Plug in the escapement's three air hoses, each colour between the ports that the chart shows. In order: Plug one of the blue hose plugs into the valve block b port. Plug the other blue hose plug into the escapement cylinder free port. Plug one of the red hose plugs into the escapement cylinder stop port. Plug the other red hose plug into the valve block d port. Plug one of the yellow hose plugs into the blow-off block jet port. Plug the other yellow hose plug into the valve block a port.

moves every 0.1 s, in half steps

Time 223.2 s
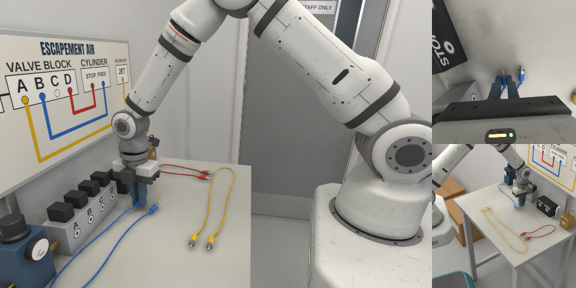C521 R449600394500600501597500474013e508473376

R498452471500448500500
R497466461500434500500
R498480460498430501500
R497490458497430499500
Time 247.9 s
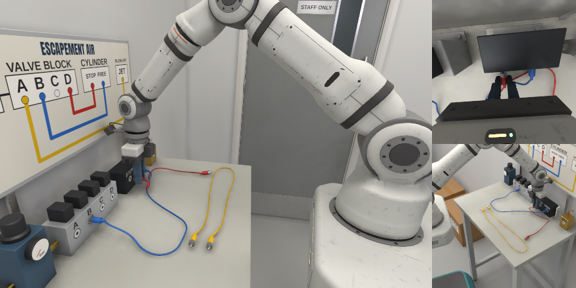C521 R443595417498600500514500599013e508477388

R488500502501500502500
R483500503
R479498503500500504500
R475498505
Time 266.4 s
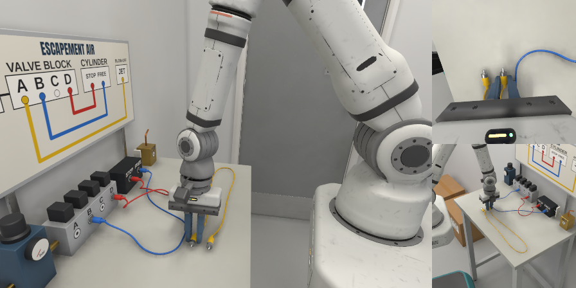C521 R489604365497599489401499516014e520458366

hold
hold
hold
R500476500500502500500
R498452508500508500500
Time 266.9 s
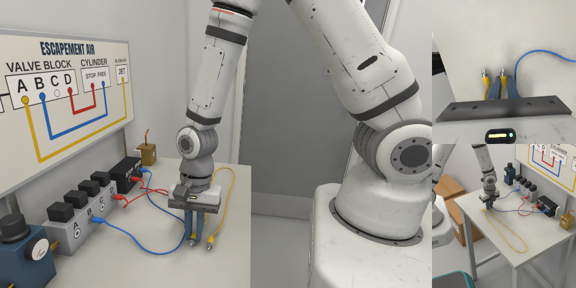C521 R488601365497599489401499517012e521457365

R488436541500524500500
R476438580500540500500
R466460612499550498500
R462482626500552500500
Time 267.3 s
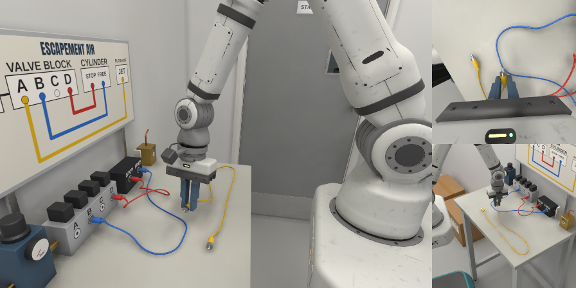C521 R484591382495599489410500544012e530452371

R461498631502554499500
R462500633502554499500
R463500635502554499500
R464500632502554499500
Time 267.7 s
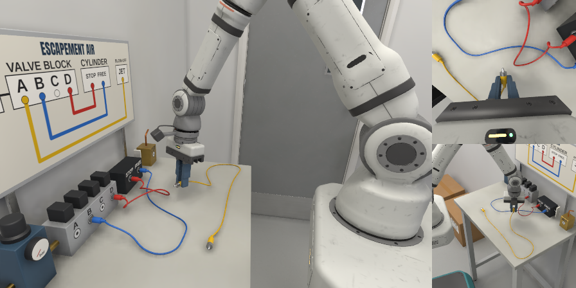C521 R476591409492599492432500574012e528457384

R462502633502554499500
R462502633502554499500
R462500633503554501500
R462500633503554501500
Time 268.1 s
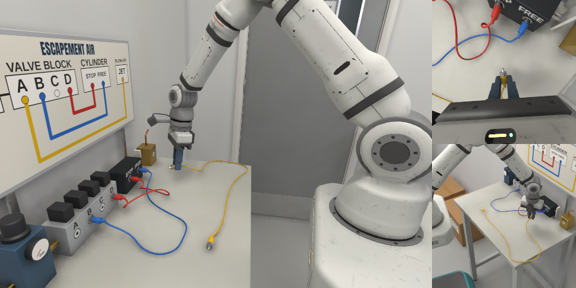C521 R468591435490599496465500594012e526465397

R461500631502554499500
R457504629502554499500
R449512615502552499500
R442518594503548501500
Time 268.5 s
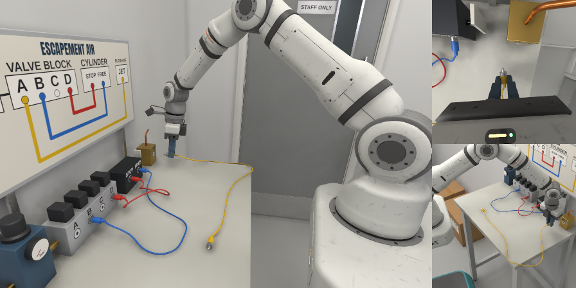C521 R459592460490600500501500600012e521477409

R445522558503534501500
R456520524501520502500
R475510505500508500500
R490502499
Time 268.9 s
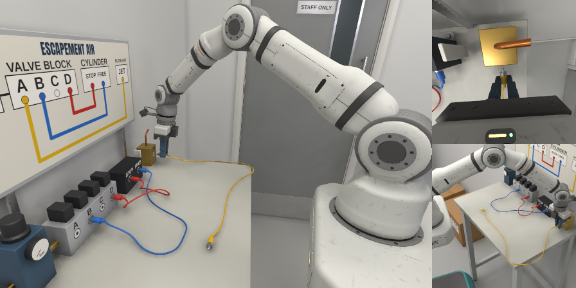C521 R452595466490600502514500599012e516487412

hold
hold
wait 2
R494500501
R487500501
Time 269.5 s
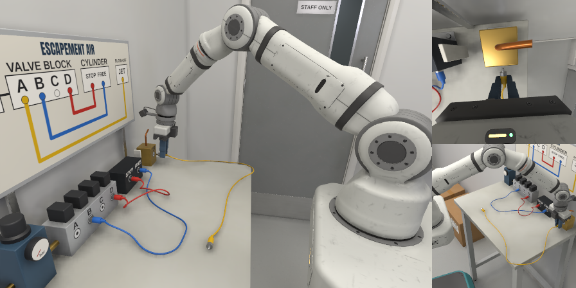C521 R451595466490599502514500599012e516488412

R485500502
R487498501501500502500
R488498502
R483498503500500504500
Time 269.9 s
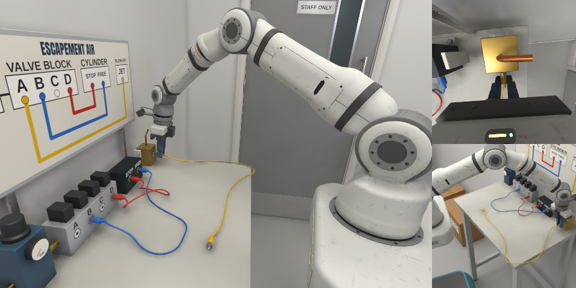C521 R449596466490599502514500599012e515490412

R477498504
R472498504501500506500
R466498505
R460498506502500508500
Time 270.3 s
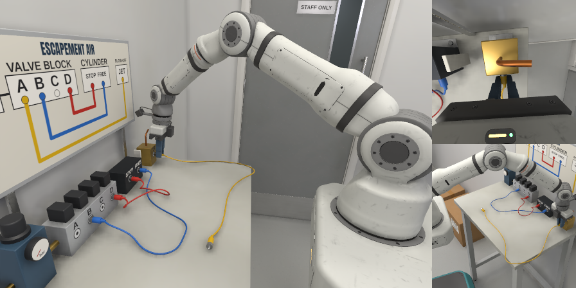C521 R448596466490599501514500599012e514492413

R457498505503500510500
R460498506
hold
hold
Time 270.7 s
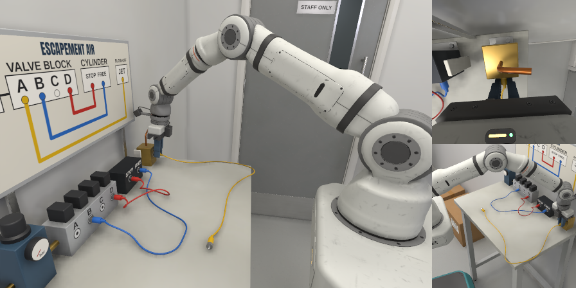C521 R446596466490600501514501599013e513493413

R477498504504500507500
R487498501503500505500
R496498500502500503500
R502498499501500502500
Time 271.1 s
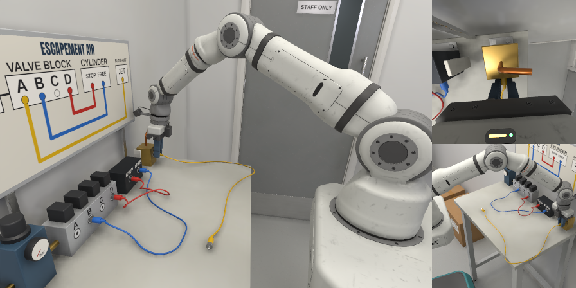C521 R446596466490600501514500599012e513492413

R503498498
hold
hold
R502498499500500500516
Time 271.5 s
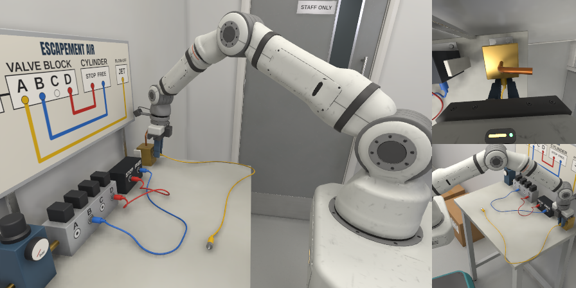C521 R446596466490599502514500599012e513491412

hold
R500498500
hold
hold
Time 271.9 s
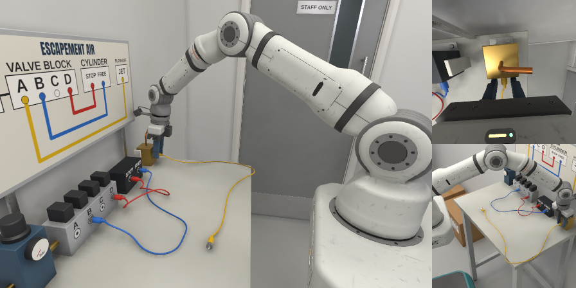C521 R446595466490599502514500599028e513491412

hold
R506480499
R514460492500498500500
R531448465500486500500
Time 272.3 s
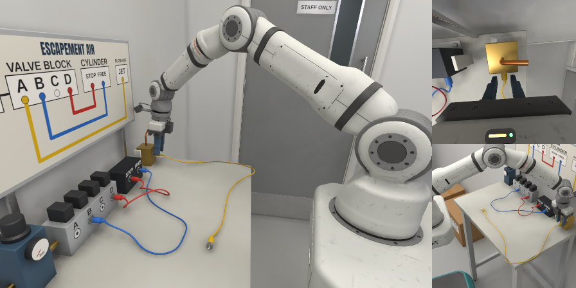C521 R448591465490599502513499599028e515488412

R546454434499472498500
R553472406499460498500
R556490391501452497500
R557504384500450496500
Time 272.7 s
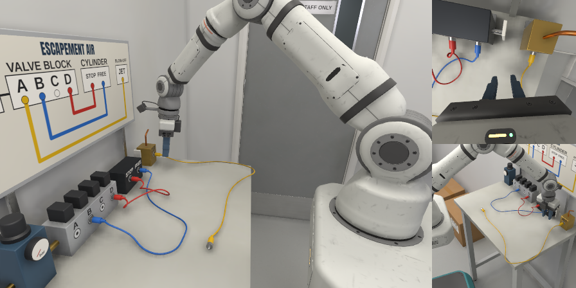C521 R459586446491600500484499599028e521473402

R556504382500450496500
R555506385501450497500
R555506385501448497500
R557506384500450496500
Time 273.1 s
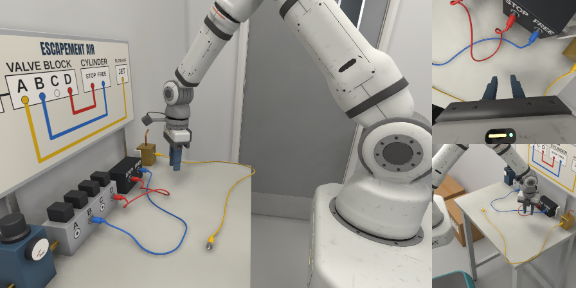C521 R470588423494600498451499587028e526462391

R555504385500450496500
R555504385499450498500
R555506385499450498500
R556506387501450497500
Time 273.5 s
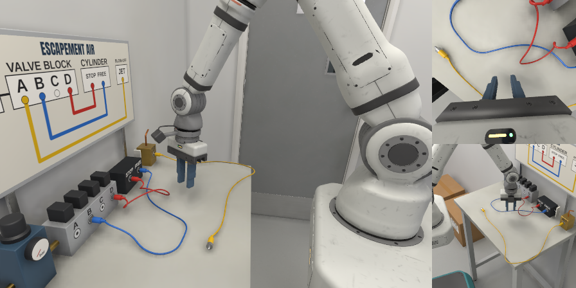C521 R481589399496600497424499565028e530454380

R556506387501450497500
R556506387502450499500
R554506388502450499500
R549504395502454499500
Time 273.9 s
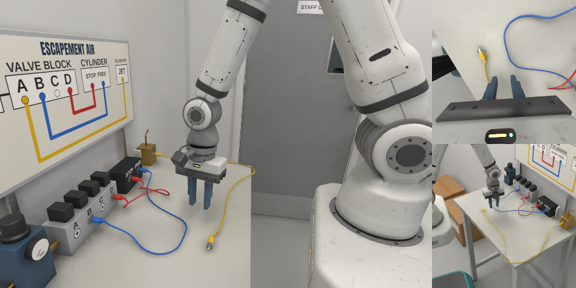C521 R492590377498600498406499535028e534450368

R544504407501460497500
R534504433499470498500
R521502456499480498500
R509500479500490500500
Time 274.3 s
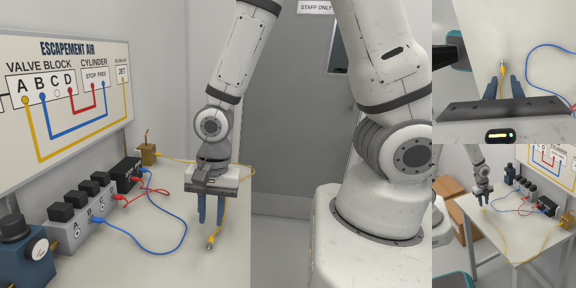C521 R498591364499600499401500516028e536448361

hold
hold
hold
hold
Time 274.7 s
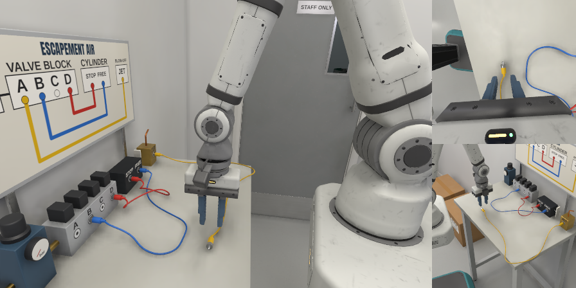C521 R498591364499600499401499516028e536447360

hold
R500514500
R500532500
R502552499500502500500
R502560499
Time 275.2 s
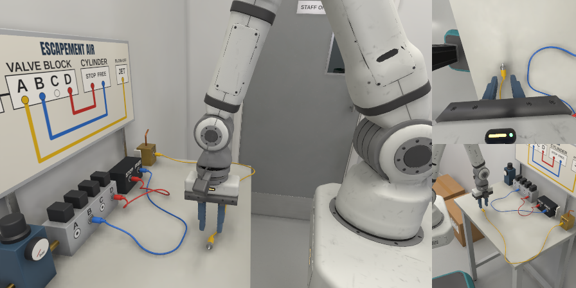C521 R498595364499600499401499516028e530451361

R502552499
R500534500
R500516500
hold
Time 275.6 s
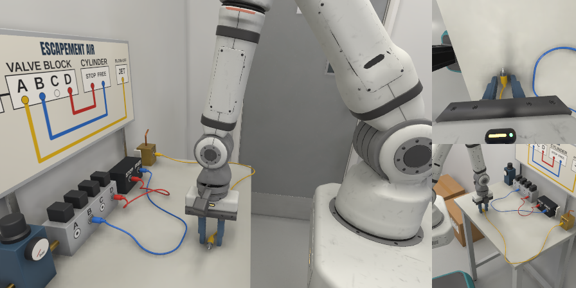C521 R498604364499600499401499516028e522456361

hold
R500498500500500500472
hold
R500500500
hold
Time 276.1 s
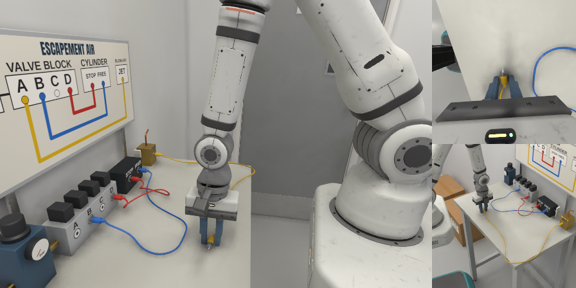C521 R498604364499600499401499516017e522456361

hold
hold
hold
hold
R500478500500502500500
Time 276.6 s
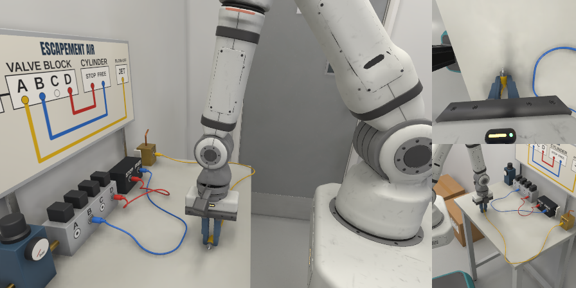C521 R498604364499600499401499517013e522456361

R495454498500508500500
R469438494500530500500
R440442490500552500500
R413460487500568500500
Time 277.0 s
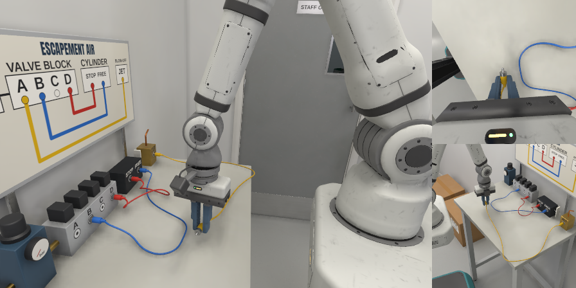C521 R491593362499600499409499540013e530451360

R404480484502572499500
R402494484502574499500
R400500485500576500500
R400502485500576500500
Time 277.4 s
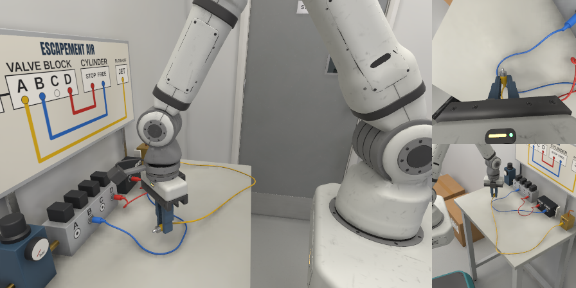C521 R471592359499600500441500581013e524455357

R402500484500576500500
R400502485500574500500
R398506486500574500500
R397512491500568500500
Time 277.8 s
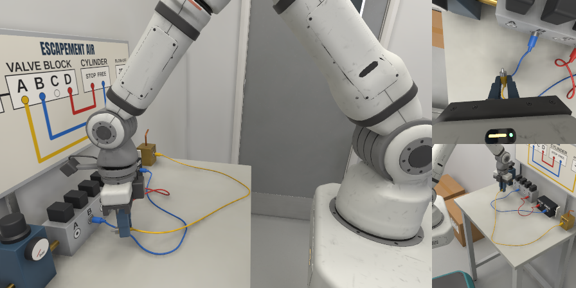C521 R450592356500600500488500599013e514463355

R400518493501560502500
R424520499501542502500
R451518502501524502500
R479510503
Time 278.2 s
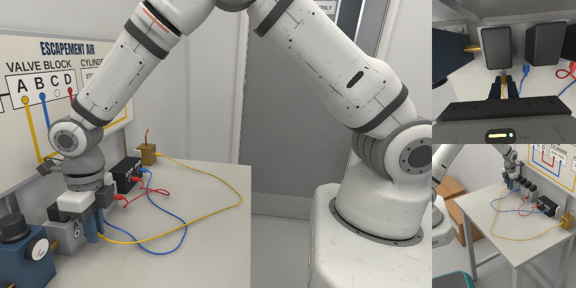C521 R436596356500600500514500599013e504473355

hold
hold
hold
hold
R494498501
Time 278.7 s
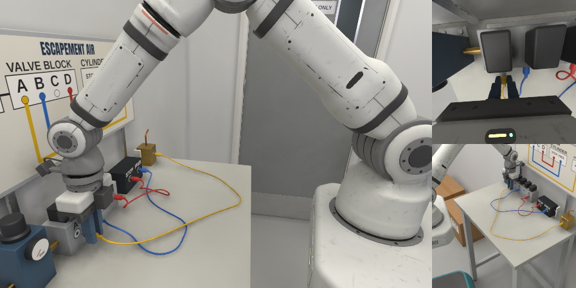C521 R436596356499600500514500599013e504473355

R489498501498500501500
R487498501
R487498501
R485498502501500502500
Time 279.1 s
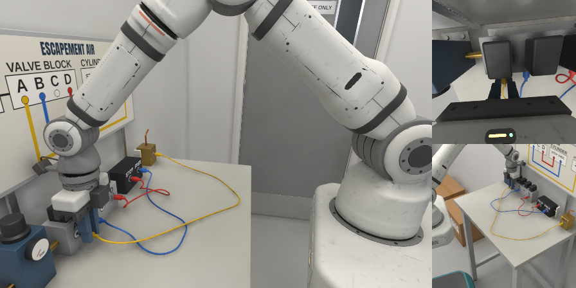C521 R434596356499600500514501599013e503475355

R483500503502500503500
R479500503500500504500
R472498504501500506500
R468498504
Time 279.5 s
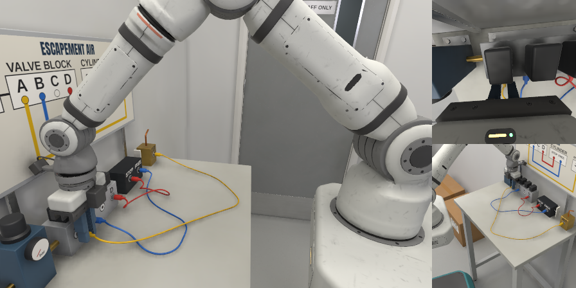C521 R432596356499600500514500599013e502476355

R466498505501500506500
R464500506500500509500
R462500505
hold
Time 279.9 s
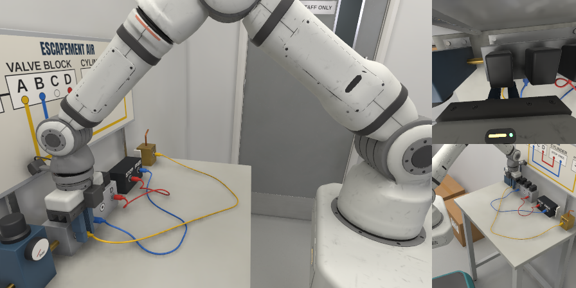C521 R431596356499600500514500599013e501478355

hold
R475498505500500509500
R486498503501500506500
R494498501500500504500
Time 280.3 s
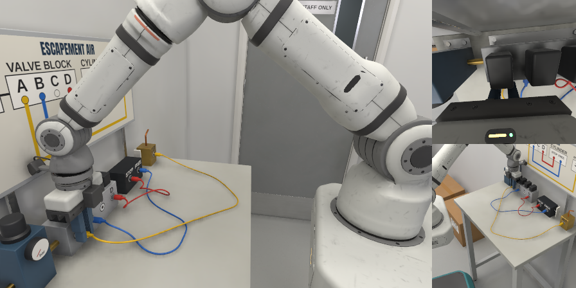C521 R431596356500600500514500599013e501477355

R503498501499500503500
hold
R503498501
hold
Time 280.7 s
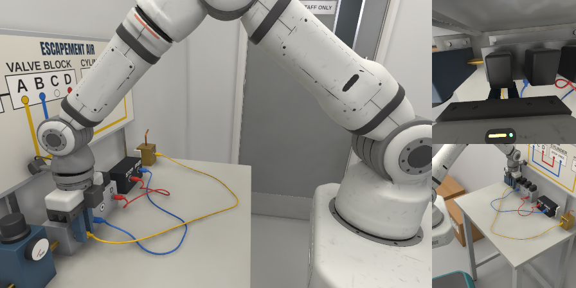C521 R431596356499600499514501599013e502476355

hold
R503498501500500500516
hold
hold
R500498500
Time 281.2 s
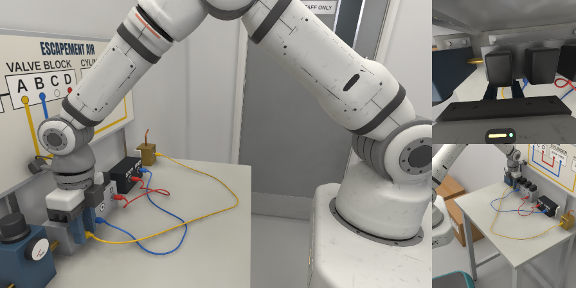C521 R431596356499600499514501599026e502476355

hold
hold
hold
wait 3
R504482500
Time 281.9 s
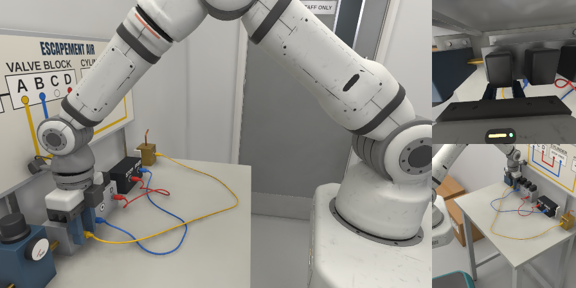C521 R431596356499600499514501599029e502476355

R513458499
R532426496
R552408492502500499540
R565408489501500497540
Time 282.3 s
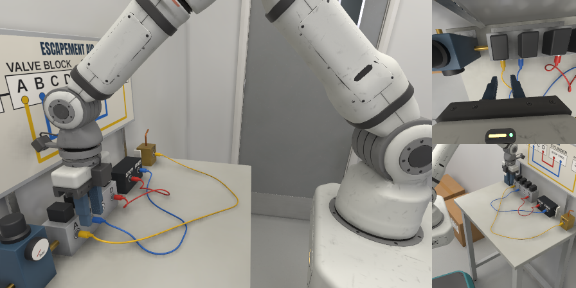C521 R437583356498600500514500599029e510467355

R568424490501500497540
R553448493501500497540
R537466496501500497540
R517484497499500498540
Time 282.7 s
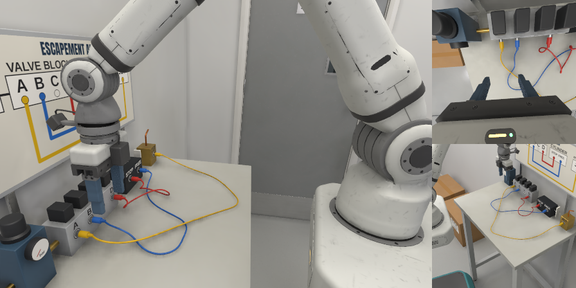C521 R448571354500600500514500599067e521456354

R504494500499500498540
R500500500500500500538
hold
hold
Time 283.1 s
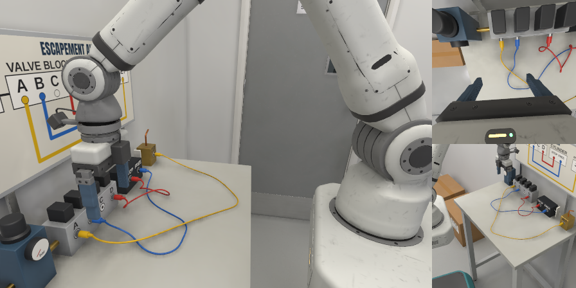C521 R448571354500600500514500599103e522456354

hold
hold
hold
hold
